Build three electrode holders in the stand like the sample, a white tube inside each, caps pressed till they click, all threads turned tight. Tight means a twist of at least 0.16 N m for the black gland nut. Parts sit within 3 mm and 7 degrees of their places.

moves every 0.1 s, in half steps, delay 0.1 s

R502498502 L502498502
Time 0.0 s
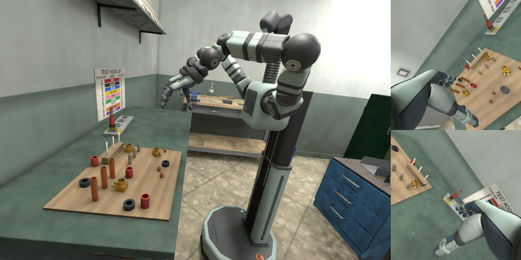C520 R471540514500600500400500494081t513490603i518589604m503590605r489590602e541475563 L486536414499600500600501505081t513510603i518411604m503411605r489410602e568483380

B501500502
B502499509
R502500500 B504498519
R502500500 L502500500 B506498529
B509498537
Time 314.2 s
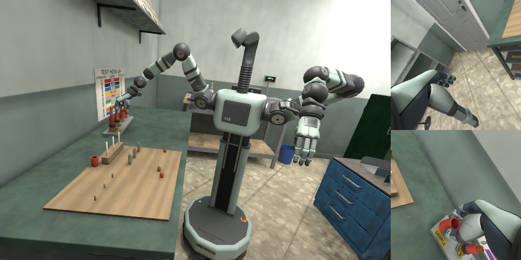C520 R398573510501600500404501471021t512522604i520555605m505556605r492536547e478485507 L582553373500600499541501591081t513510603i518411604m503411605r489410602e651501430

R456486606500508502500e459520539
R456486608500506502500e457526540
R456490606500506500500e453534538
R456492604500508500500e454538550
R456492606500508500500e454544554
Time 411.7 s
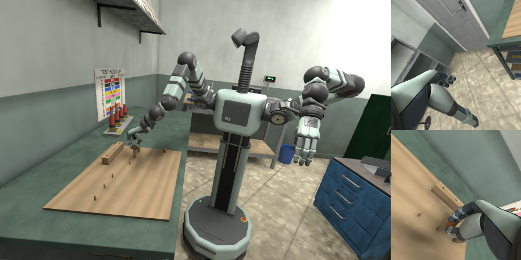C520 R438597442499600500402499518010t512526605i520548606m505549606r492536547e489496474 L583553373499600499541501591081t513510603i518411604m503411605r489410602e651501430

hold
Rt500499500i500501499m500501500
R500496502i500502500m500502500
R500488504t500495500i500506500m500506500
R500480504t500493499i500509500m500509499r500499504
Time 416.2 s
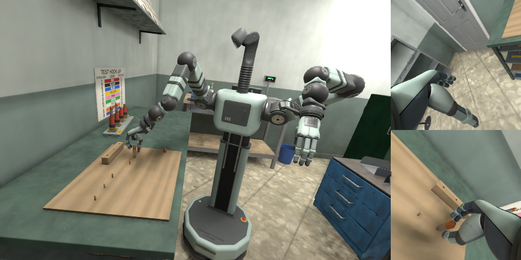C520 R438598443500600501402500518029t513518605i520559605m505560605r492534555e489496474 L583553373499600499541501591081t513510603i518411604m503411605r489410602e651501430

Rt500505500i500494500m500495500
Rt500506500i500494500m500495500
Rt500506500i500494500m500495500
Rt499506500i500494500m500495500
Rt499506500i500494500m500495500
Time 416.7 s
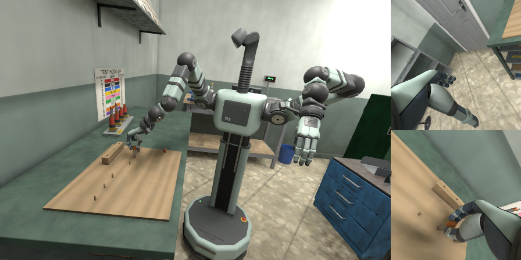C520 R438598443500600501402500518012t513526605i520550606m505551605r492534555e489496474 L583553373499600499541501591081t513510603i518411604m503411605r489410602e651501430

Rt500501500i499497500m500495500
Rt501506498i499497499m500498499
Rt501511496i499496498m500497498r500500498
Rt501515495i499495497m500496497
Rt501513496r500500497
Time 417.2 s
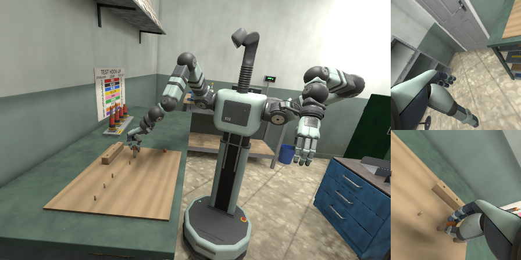C520 R438598443500600501402500518009t513528605i520548606m505550606r492534554e489496474 L583553373499600499541501591081t513510603i518411604m503411605r489410602e651501430

Rt501511496i498494498m500494497
Rr500500498
Rr500500498
R500492502
R500486502r500500498
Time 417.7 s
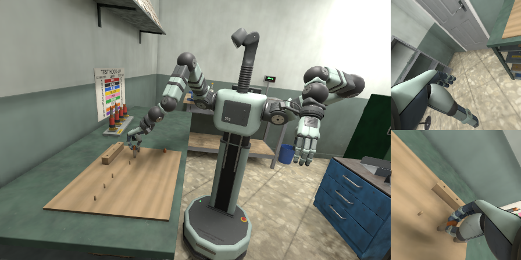C520 R438598443500600501402500518008t513528604i520548606m506550605r492534551e489496474 L583553373500600499541501591081t513510603i518411604m503411605r489410602e651501430

R500480504
R500476504r500500498
R500470502
R498466506
R490456523i499494498r500501499
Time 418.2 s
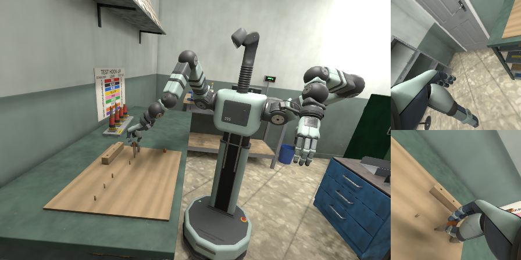C520 R438591443500600501402500518008t513528604i520548606m506550605r492534548e491492477 L583553373499600499541501591081t513510603i518411604m503411605r489410602e651501430

R478450546
R464452571
R455460588
R450468598t501511497r499501499
R450474600
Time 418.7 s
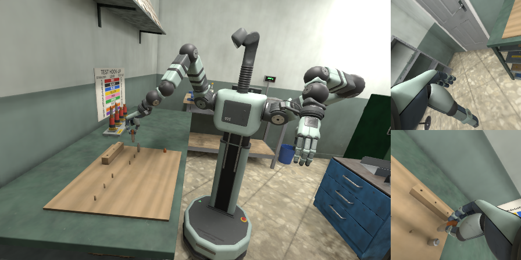C520 R428580461500600501402500518008t513528604i520548606m506550605r492535547e488483493 L583553373499600499541501591081t513510603i518411604m503411605r489410602e651501430

R450478598
R450478596
R452478596
R452478598e500492546
R452478598e512492519
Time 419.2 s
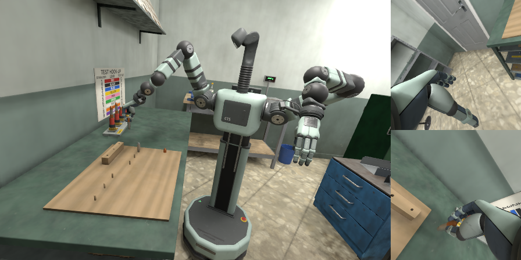C520 R415575486501600500402501518008t513528605i520548605m506550605r491536547e484480511 L582553373500600499541501591081t513510603i518411604m503411605r489410602e651501430

R452476596e512494503
R452476596e504498498
R452478596e496504494
R452476598e485508493
R452476598e475514494
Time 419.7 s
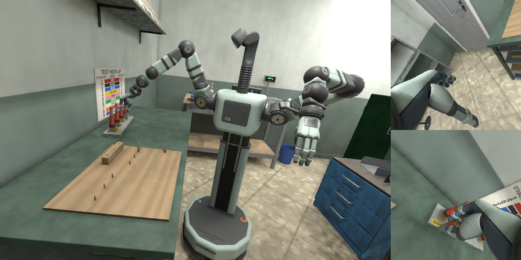C520 R403570509501600500402500518008t513528605i520548605m506550605r491536547e484480511 L583553373500600499541501591081t513510603i518411604m503411605r489410602e650501430

R452476598e466518497
R452478596e458526501
R452478596e452530508
R452478598e449534518
R452476598e449536534
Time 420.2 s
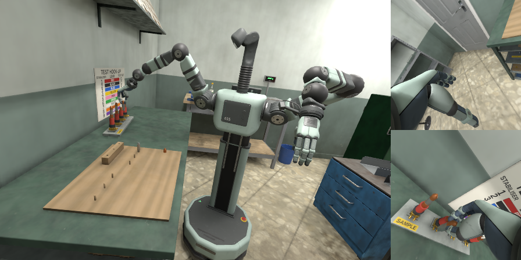C520 R389564534501600500402501518008t513528605i520548605m506550605r491536547e473486513 L582553373500600499541501591081t513510603i518411604m503411605r489410602e651501430

R454478596e452536550
R454478598e453540562
R457482592e457544566
R468496571e464542555
R478510546e473536534
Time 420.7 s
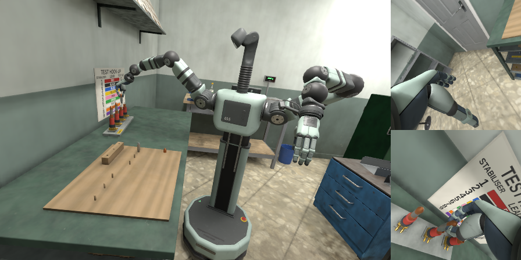C520 R376560560501600500402501518008t513528605i520548605m506550605r491536547e462497528 L582553373500600499541501591081t513510603i518411604m503411605r489410602e650501430

R490510523e483522515
hold
hold
hold
hold
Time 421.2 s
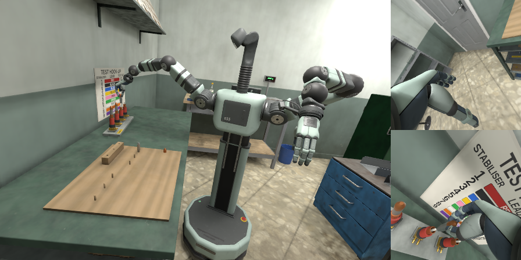C520 R374562563500600500402500518008t513528605i520548605m506550605r491536547e460500530 L582553373500600499541501591081t513510603i518411604m503411605r489410602e651501430

hold
hold
R504496502
hold
hold
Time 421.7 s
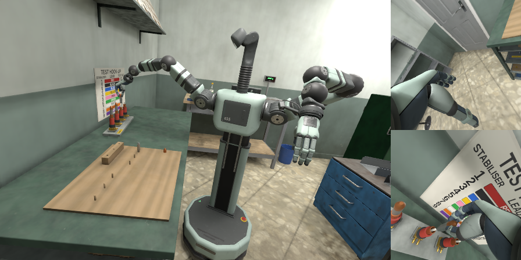C520 R374562563500600500402500518008t513528605i520548605m506550605r491536547e460499530 L582553373500600499541501591081t513510603i518411604m503411605r489410602e650501430

hold
hold
R504506498500500502500
R504514496500500504500
R504514496
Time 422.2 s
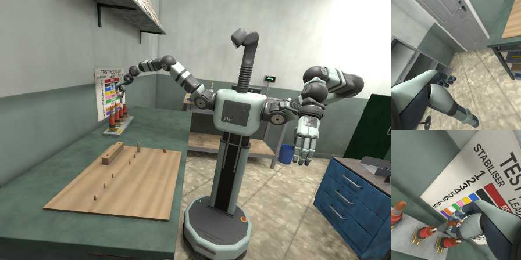C520 R374563563499600500402499518008t513528605i520548605m506550605r491536547e460500529 L582553373500600499541501591081t513510603i518411604m503411605r489410602e650501430

R504510500
R504508502
R502510502
R502510502
R502508500
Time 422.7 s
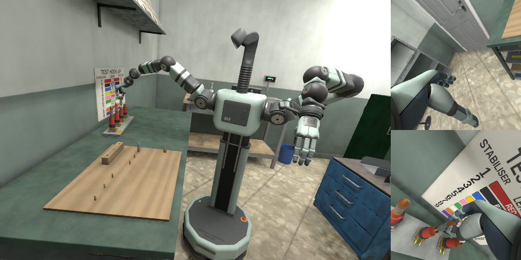C520 R374567563499600500402499518008t513528605i520548605m506550605r491536547e459500528 L582553373500600499541501591081t513510603i518411604m503411605r489410602e650501430

R502504500
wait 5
R504496500
hold
hold
hold
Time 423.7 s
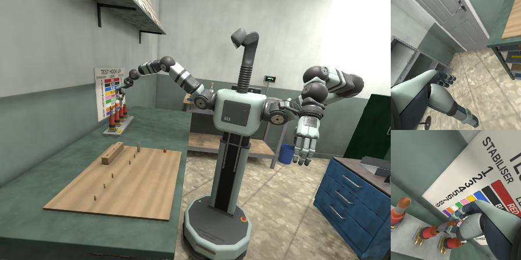C520 R374567562499600500402499518008t513528605i520548605m506550605r491536547e459501528 L582553373500600499541501591081t513510603i518411604m503411605r489410602e650501430

R504500502500500502500
R504502502500500504500
R504504502t502511497i499495498m499494497
R502506502
R502510502
R502510502
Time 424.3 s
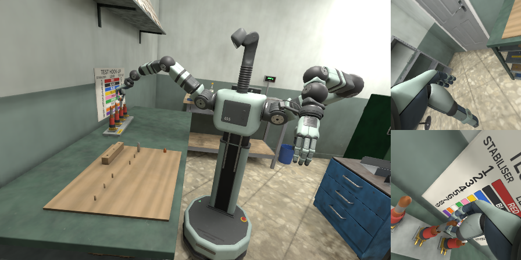C520 R375569562497600501402497518008t513528605i520548605m505550605r491536547e459501528 L582553373500600499541501591081t513510603i518411604m503411605r489410602e650501430

R504510500
R504508500
hold
hold
hold
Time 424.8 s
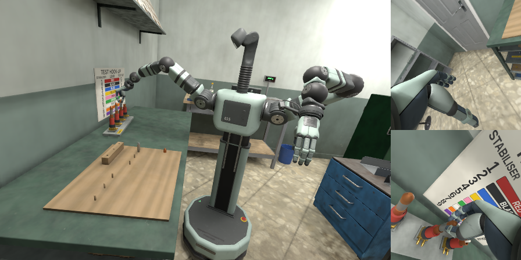C520 R375572562497600501402497518008t514529605i520548605m505550605r491536547e458502527 L582553373500600499541501591081t513510603i518411604m503411605r489410602e650501430

R502498502t501514495i499494498m500493497
Rt502522491i498489496m500489495r500500501e505494510
Rt503527487i497487494m500487493e514486521
Rm499486493e518482529
Rt502527487i496487494m499485492r500500499e519484533
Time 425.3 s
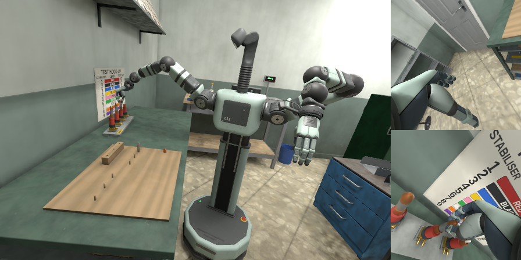C520 R374572562497600501402497518006t514530604i521547605m506550605r491536548e460500531 L582553373500600499541501591081t513510603i518411604m503411605r489410602e650501430

Rt502523490i497489496m499487493r500500499e517488533
R504500502t501510497i499495499m500494498
R502502502t501500500i501500500m499500500r500500501
Rt500499500
Ri500501499m500501499
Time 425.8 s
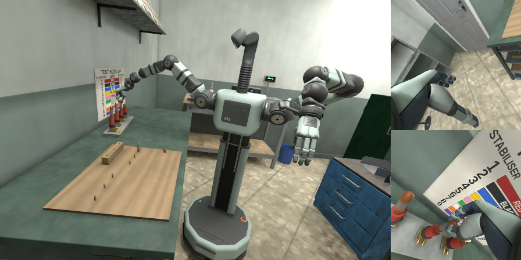C520 R374572562497600501402497518010t514528605i522548606m506551605r491536548e462498536 L582553373500600499541501591081t513510603i518411604m503411605r489410602e650501430

R504496500t500500499
R504494502t500499500i499502500m500502500e497500490
R502486502t500494500i500508500m500506500r500499501e497500486
R502478500t500490500i500512500m500511500r500499504e499498486
R507460493t499492500i499509500m499508500r500499504e506488479
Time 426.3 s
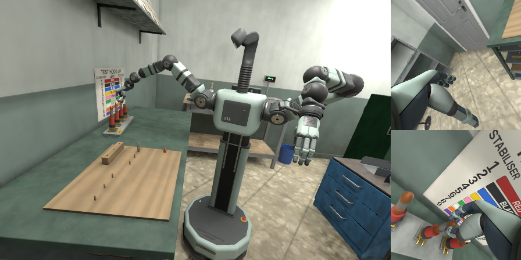C520 R374570562497600501402497518022t513522604i521556605m506558605r491535549e462498534 L582553373500600499541501591081t513510603i518411604m503411605r489410602e650501430

R513442485500502500500m499503500r500499505e511480465
R529450458500504500500m500499500r501499504e523466442
R546474424500506500500e534460421
R557492405500506500500
R558502403500508498500r500500501
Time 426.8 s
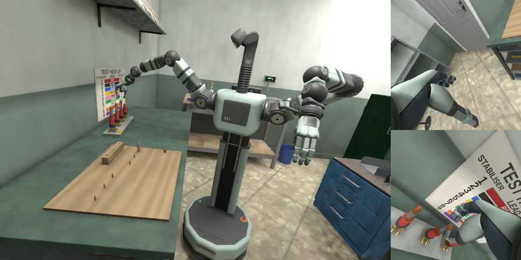C520 R383561548497600501402497522030t513518604i520560605m506561605r492534555e469489517 L582553373500600499541501591081t513510603i518411604m503411605r489410602e650501430

R559514407500508498500t500501500
R557524411500508498500
R559530415500508498500
R561530415498508498500
R564530417498506500500
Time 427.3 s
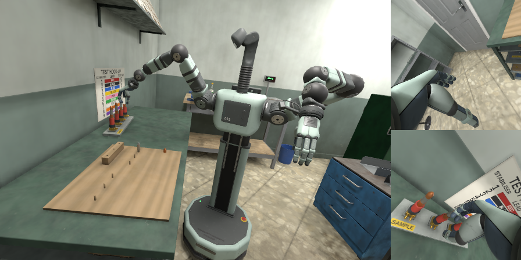C520 R396567526498600501404498528029t513518604i520560605m506561605r492534555e481486497 L582553373500600499541501591081t513510603i518411604m503411605r489410602e650501430

R566532418500506500500
R568532422500508498500
R570532422500508498500
R574532424498508498500e565518435
R578532428498508498500
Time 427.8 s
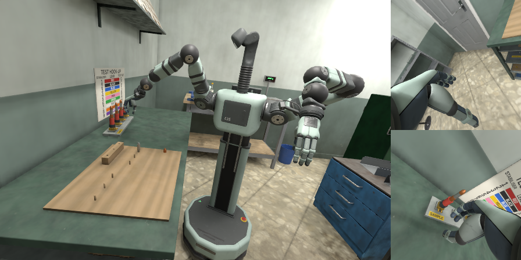C520 R416577503499600501407498535029t513519604i520560605m506561605r492534555e496488479 L583553373500600499541501591081t513510603i518411604m503411605r489410602e650501430

R581532431500508498500
R581532435500508498500e568508468
R581532439500508498500e558494493
R585532439498506498500e551486506
R588534443498506498500e541488511
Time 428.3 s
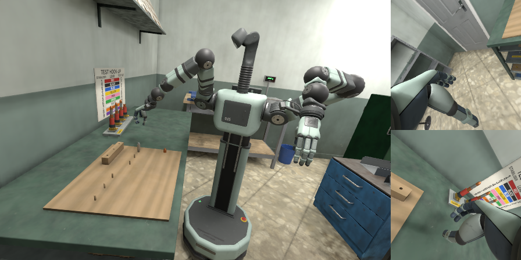C520 R438585485500600501409500542029t513519604i520560605m506561605r492534555e514489473 L583553373500600499541501591081t513510603i518411604m503411605r489410602e651501430

R590534443500508498500e533490511
R588532445500508498500e523492510
R588532447500508498500e513494507
R590534449498508498500e500498502
R590536449498506498500e488502495
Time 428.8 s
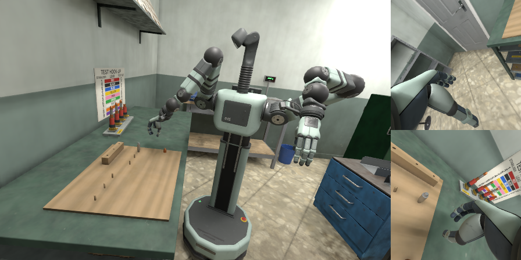C520 R462594470500600500412500548029t513519604i520560605m506561605r492534555e519487475 L583553373499600499541501591081t513510603i518411604m503411605r489410602e651501430

R565540463500504498500e475514484
R537546481e466526473
R515534493500502500500e472522478
Re487510489
R500502502
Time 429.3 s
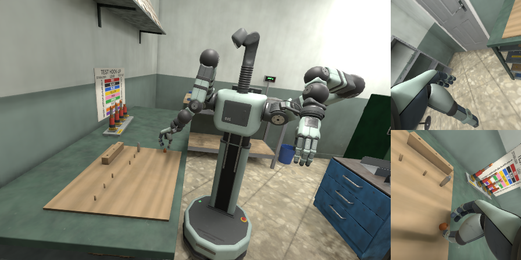C520 R471602465500600501414500551029t513519604i520560605m506560605r492534555e514491471 L583554372499600499541501591081t513510603i518411604m503411605r489410602e651501430

hold
hold
hold
hold
R494502502
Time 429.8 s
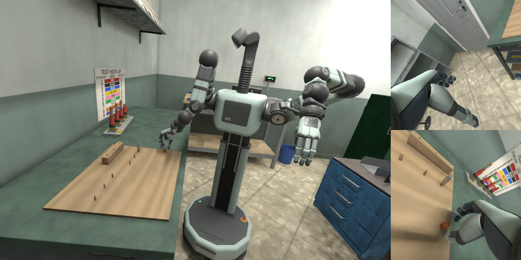C520 R471602465500600500414500550029t513519604i520560605m506560605r492534555e514491471 L583553373499600499541501591081t513510603i518411604m503411605r489410602e651501430

hold
hold
hold
R500506504t500503500i500497500m500497500
R502514504t500505500i500496500m500496500e483510491
